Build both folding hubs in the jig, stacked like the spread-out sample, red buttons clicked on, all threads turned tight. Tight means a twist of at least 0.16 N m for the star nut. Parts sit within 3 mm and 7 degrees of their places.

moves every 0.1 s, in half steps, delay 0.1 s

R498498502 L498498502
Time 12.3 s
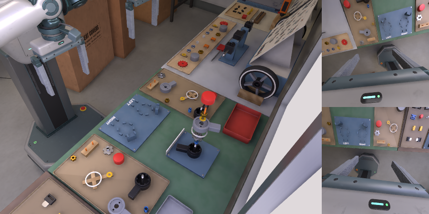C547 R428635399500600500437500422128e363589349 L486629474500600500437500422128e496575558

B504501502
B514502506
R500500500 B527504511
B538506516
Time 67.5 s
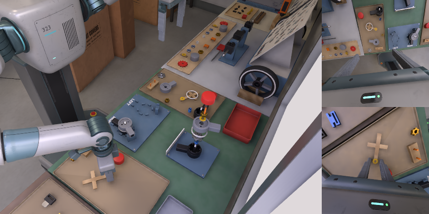C547 R459706353500600500468500595021e382616325 L514629473500600500444500417128e516576556

hold
hold
R498498500500500500490
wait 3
R498482502
R500462502
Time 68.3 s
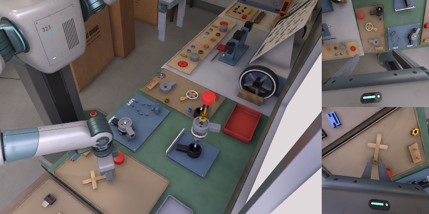C547 R459706353500600500468500595021e382616325 L514629473500600500444500417128e516576556

R499424506
R502396514e497450504
R506396546e518442511
R512414583
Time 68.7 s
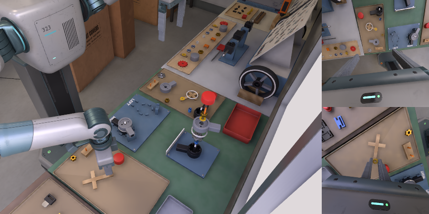C547 R459695354500600500468500595021e381612325 L514629473500600500444500417128e516576557

R523448628
R528472659
R531490678500500500500
R530498682e628486558
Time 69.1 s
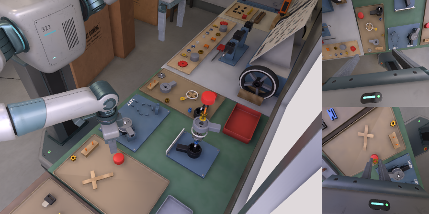C547 R463687372500600500468500595021e389605329 L514629473500600500444500417128e516576556

R528502667e621488561
R524506646e609492561
R516512608
R509518577
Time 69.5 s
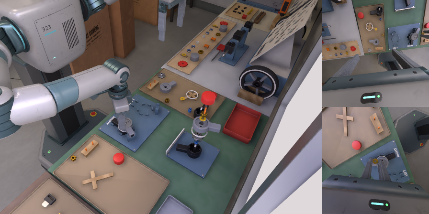C547 R468687398500600499468501595021e408602338 L514629473500600500444500417128e516576556

R505518543
hold
R499506508
hold
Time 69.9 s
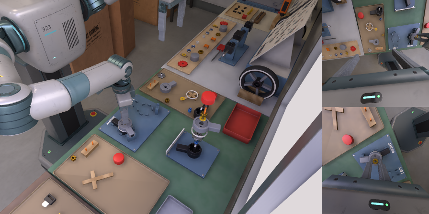C547 R469690405500600500468500595021e416603342 L514629473500600500444500417128e516576556

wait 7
R498498498
hold
hold
hold
R496500499
R496502497
R496504497
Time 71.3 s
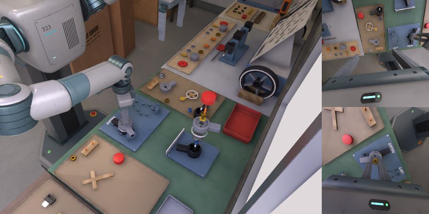C547 R469690405500600500468500595021e416604342 L514629473500600500444500417128e516576557

R498508498
R498512500
R498518500
R498516502
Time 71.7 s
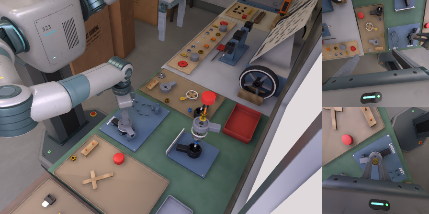C547 R469692405500600500468500595021e416604342 L514629473500600500444500417128e516576557

R498516500
R498506500
hold
hold
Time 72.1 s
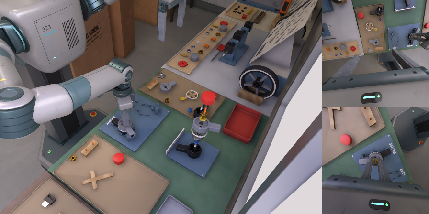C547 R469694405500600500468500595021e416606342 L515629473500600500444500417128e516576557

R498498500500500500510
R498498500500500500508
R498496500
R498488500
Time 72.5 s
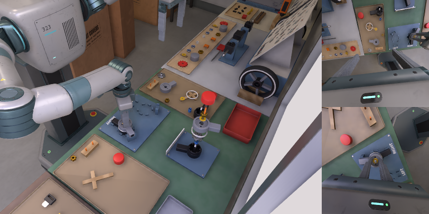C547 R469694405500600500468500595029e416606342 L514629473500600500444500417128e516576557

R496476499
R485464491500492500500
R469460480500478500500
R437468455500452500500
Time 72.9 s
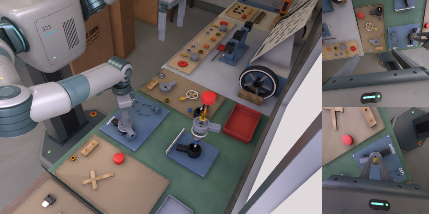C547 R468690404500600500464500593029e414604341 L515629473500600500444500417128e516576557

R405482429500426500500e394494441
R376492406500404500500e353504424
R358496395500392500513e326512424
R350498389500386500500e307518431
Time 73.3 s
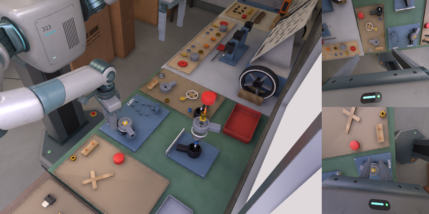C547 R455688394500600500433500574029e402603334 L515629473500600500444500417128e516576557

R350500391500386502500e301524444
R361506399500392502500e312528462
R377516412500404502500e328534475
R406538433500426502500e372538486
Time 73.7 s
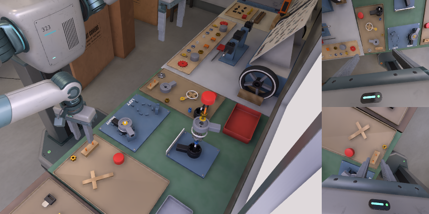C547 R430688375501600500402501517042e364607323 L514629473500600500444500417128e516576557

R435558454498450502500
R464566474498472502500
R482564487498486502500
R492546497
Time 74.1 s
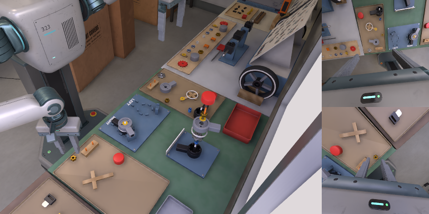C547 R422696370500600500400500496042e353612323 L514629473500600500444500417128e516576557

R496530499500498500500
hold
hold
hold
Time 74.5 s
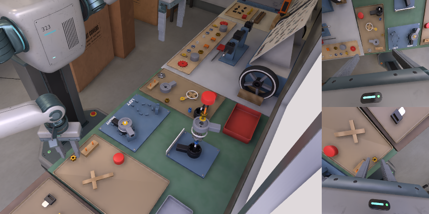C547 R421702369500600500400500494042e353615322 L514629473500600500444500417128e516576556

hold
hold
hold
hold
R499498504
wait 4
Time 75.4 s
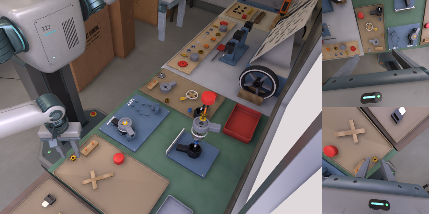C547 R422702369500600500400500494042e353616322 L514629473500600500444500417128e516576556

R502504502500500500492
R504510501
R504518501
R502522500
R500520502
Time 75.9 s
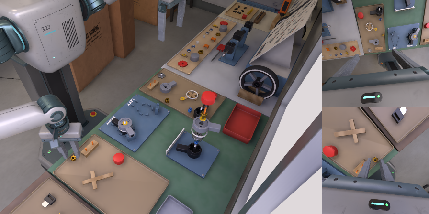C547 R422703369500600500400500494034e354616322 L514629473500600500444500417128e516576556

R498516502
hold
hold
hold
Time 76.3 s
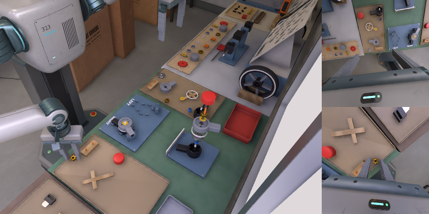C547 R422706369500600500400500494034e355618322 L514629473500600500444500417128e516576556

R500498502500502500481
hold
hold
hold
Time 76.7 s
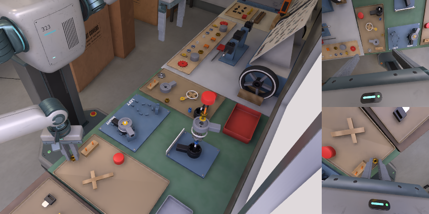C547 R422706369500600500400500495021e355618322 L514629473500600500444500417128e516576556

hold
R498498502500500500493
hold
R498498502500500500504
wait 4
R500484500
R500466500
R500430502498498500500e494462501
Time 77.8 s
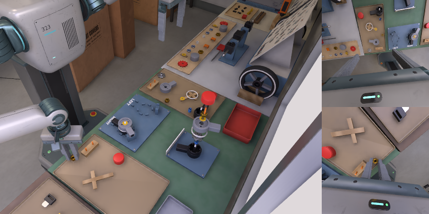C547 R422705369500600500400500495021e354617322 L514629473500600500444500417128e516576556

R501400504498496500500e493446503
R514390515500480500500
R530400525500460500500
R557430546500426500500
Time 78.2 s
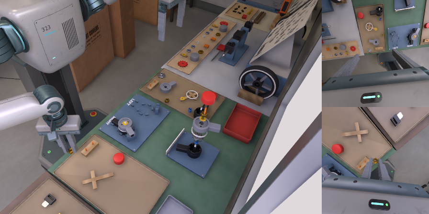C547 R423691370501600500400501490021e354611323 L514629473500600500444500417128e516576556

R580460564500396500500e622468513
R600482578500372500500e652476522
R609494586500360500500e661482530
R611498588500356500500e660492537
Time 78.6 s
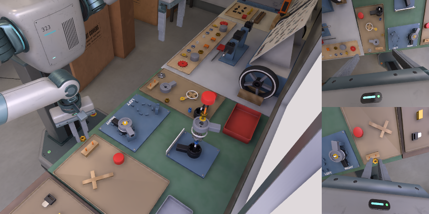C547 R436685379500600500420500440021e369605324 L514629473500600500444500417128e516576556

R610498590500354500500e655498545
R608498590500356498500e647502554
R607498587500358498500e638506558
R598504580502370498500e620510557
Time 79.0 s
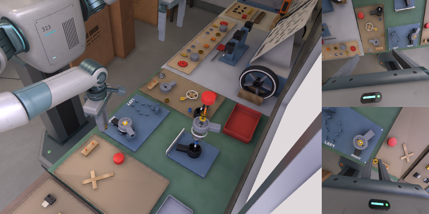C547 R453685393499600500485500401021e394604331 L514629473500600500444500417128e516576556

R586508569502386498500e601514552
R566514554500412498500
R546518538500436498500
R527516523500462498500
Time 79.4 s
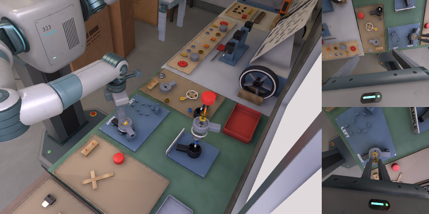C547 R467686403499600500543500410021e411605339 L515629473500600500444500417128e516576556

R512510510500480498500
hold
hold
hold
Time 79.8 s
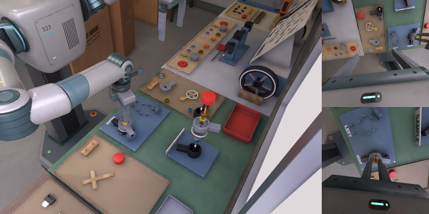C547 R470688405500600500554500416021e415607341 L514629473500600500444500417128e516576557

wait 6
R496500499
hold
hold
R496500499
R494500499
R494502499
R496506499
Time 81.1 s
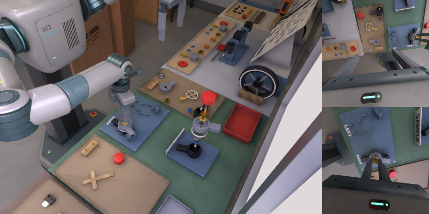C547 R469688405500600500554500416021e415607341 L514629473500600500444500417128e516576557

R498512500
R498516500
R498514500
hold
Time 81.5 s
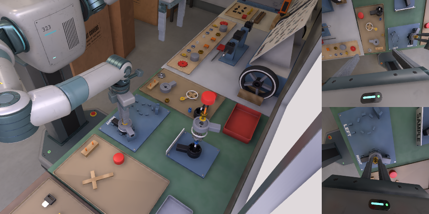C547 R469690405500600500554500416021e415608341 L514629473500600500444500417128e516576557

R498504500
hold
hold
R498500500500546500500
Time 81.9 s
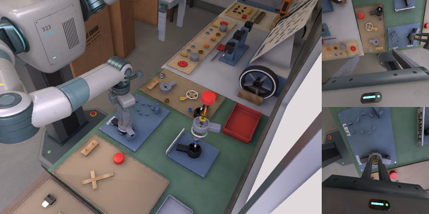C547 R469691405500600500554500416021e415609341 L514629473500600500444500417128e516576557

R496500499500592500500e502494502
R496500499500630500500
R496500499500646500500
R496500499500650500500
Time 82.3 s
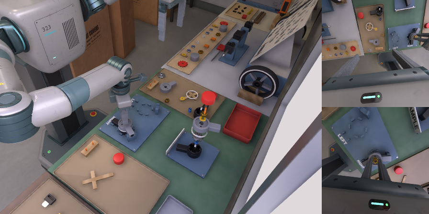C547 R469691405500600500512500401021e415608341 L514629473500600500444500417128e516576557

R498500500500652500500e504498503
R498500500500652500500
R496500497500654500500e503490505
R496500497500654500500
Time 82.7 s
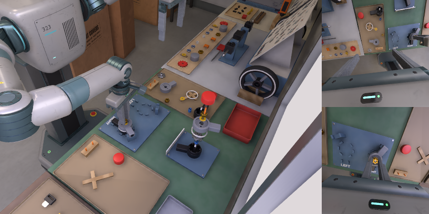C547 R469691405500600500444500417021e416608341 L514629473500600500444500417128e516576557

R496500497500654500500
R496500497500654500500e502494502
R496500497500656500500
R496500497500658500500e503490505
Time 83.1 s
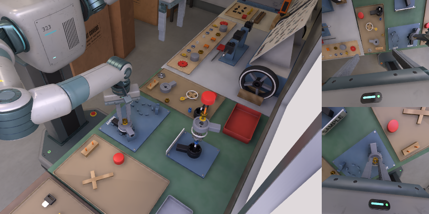C547 R469691405500600500401500485021e416607341 L515629473500600500444500417128e516576557

R496500497500660502500
R496500497500662502500
R496500497500662502500e503490505
R494500497498662500500
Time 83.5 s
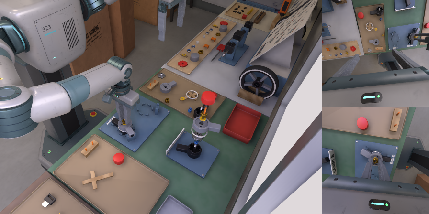C547 R469691405500600500423500564021e416605342 L515629473500600500444500417128e516576557

R494500499498662500500
R494500499498662500500e502490502
R496500499500660500500
R496500499500660500500e503488505
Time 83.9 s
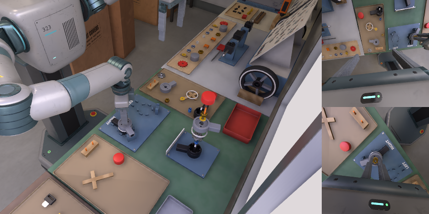C547 R469691405500600500511500599021e416603342 L515629473500600500444500417128e516576557

R496500499500660500500
R496500499500662502500
R496500499500662502500e503488505
R496500499500662500500
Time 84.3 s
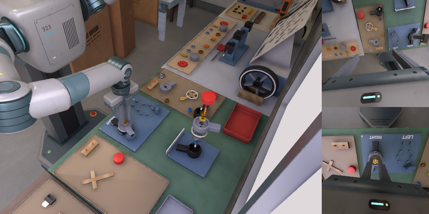C547 R469692405500600500576500565021e416601342 L514629473500600500444500417128e516576557

R496500499500660500500
R496500499500634500500
R496500499500590500500
R498500500500546500510e503494505
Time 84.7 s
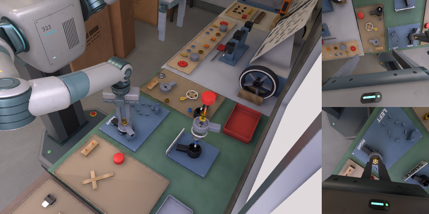C547 R469692405500600500599500487021e416600343 L514629473500600500444500417128e516576557

R498500500500518500507
hold
hold
R498498500500474500500
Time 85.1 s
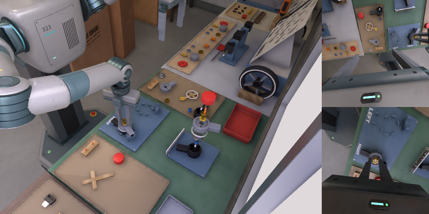C547 R469692405500600500594500467028e416599343 L514629473500600500444500417128e516576557

R498498500500430500500
R498498500500388500500
R498498500500362500500e502512498
R498498502500350500500
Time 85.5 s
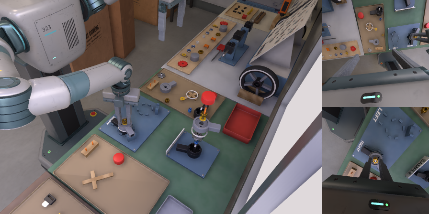C547 R469692405500600500600500494028e416600343 L514629473500600500444500417128e516576557

R496498499500346500500
R496498501500346498500
R498498500500346498500e499514496
R498498500500346498500
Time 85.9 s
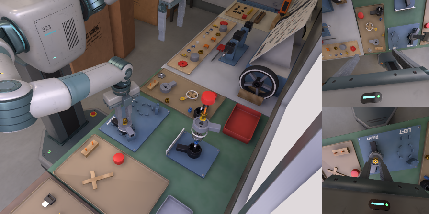C547 R469692405499600500573501568028e416602343 L514629473500600500444500417128e516576557

R498500500500346500500
R498500500500346500500e500512498
R498500500500346500500
R498498500500344500500
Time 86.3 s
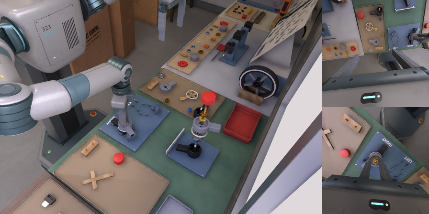C547 R469692405500600500500500600028e416604342 L514629473500600500444500417128e516576557

R498498500500344500500e500510498
R498498500500344500500
R498498500500346500500
R498498500500346500500
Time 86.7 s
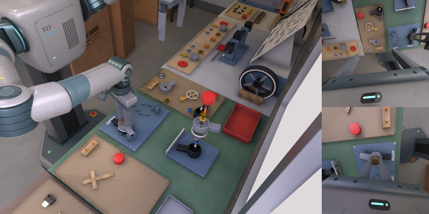C547 R469692405500600500426500567028e416605342 L514629473500600500444500417128e516576557

R496498499500346500500e497510495
R498498500500346500500
R498498502500346500500
R498498502500346500500e502508500
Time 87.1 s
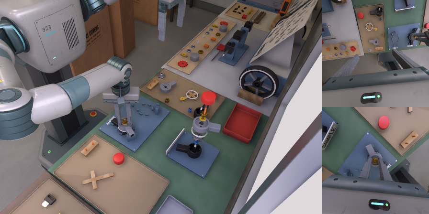C547 R469692405500600500402500480028e416607341 L514629473500600500444500417128e516576557

R498500500500344500500
R498500500500344500500
R498500500500344500500e502508500
R498498500500346500500
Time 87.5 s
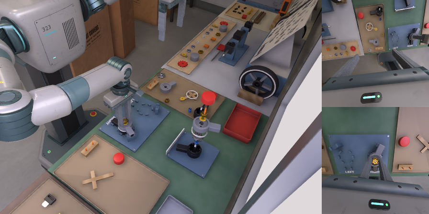C547 R469692405500600500440500420028e415608341 L514629473500600500444500417128e516576557

R498498500500364500500
R498498500500406500500
R498498500500448500500
hold
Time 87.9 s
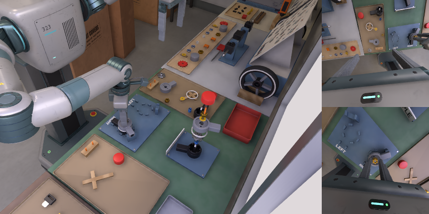C547 R469692405500600500510500401028e415609341 L514629473500600500444500417128e516576557

hold
hold
hold
R498502502
R498506502500500500487
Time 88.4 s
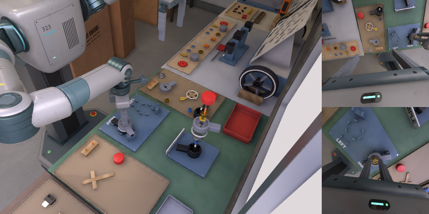C547 R469692405500600500519500402028e415609341 L514629473500600500444500417128e516576557

R497508504
hold
hold
R496504499500508500493
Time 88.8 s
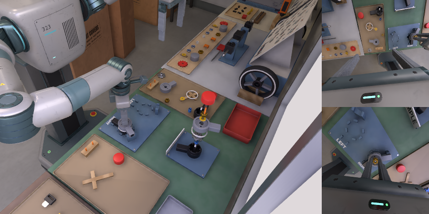C547 R469692405500600500520500402021e416609341 L514629473500600500444500417128e516576557

R496504499500548500500
R496504499500592500500e500500500
R496504499500628500500
R496504499500646500500e502494502
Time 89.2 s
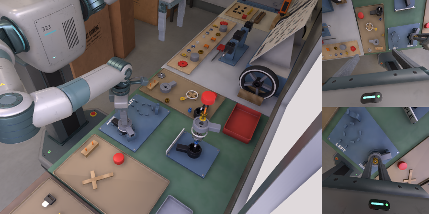C547 R469692405500600500501500400021e416609341 L514629473500600500444500417128e516576557

R496504499500654500500
R496504499500656500500
R496504499500656500500e505498505
R496504499500656500500
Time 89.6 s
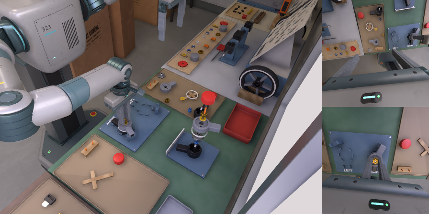C547 R469692405500600500423500436021e416608341 L514629473500600500444500417128e516576557

R496504499500656500500
R496504499500658500500e500496500
R496504499500658500500
R496504499500658500500
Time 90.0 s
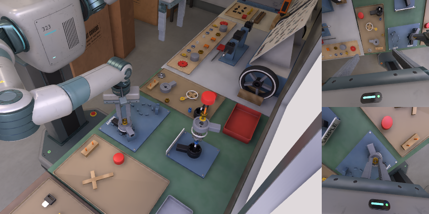C547 R469692405500600500400500503021e416607341 L514629473500600500444500417128e516576557

R496504499500656500500e502494502
R496504499500656500500
R496504499500656500500
R496504499500656500500
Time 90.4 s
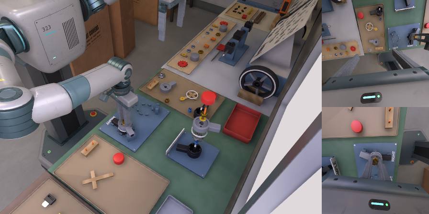C547 R469692405500600500435500576021e416606342 L514629473500600500444500417128e516576557

R496504499500656500500e504498503
R496504499500658500500
R496504499500658500500e502492502
R496504499500658500500
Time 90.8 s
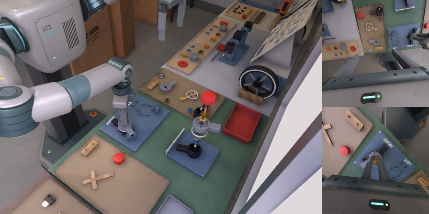C547 R469692405500600500513500599021e416605342 L514629473500600500444500417128e516576556

R496504501500656500500
R496504501500656500500e502492502
R496504501500656500500
R496504501500656500500
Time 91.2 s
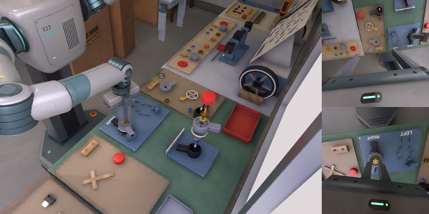C547 R469692405500600500582500557021e416603342 L514629473500600500444500417128e516576556

R496504501500654500500e502492502
R496504501500620500500
R496504501500574500510
R496504501500534500507
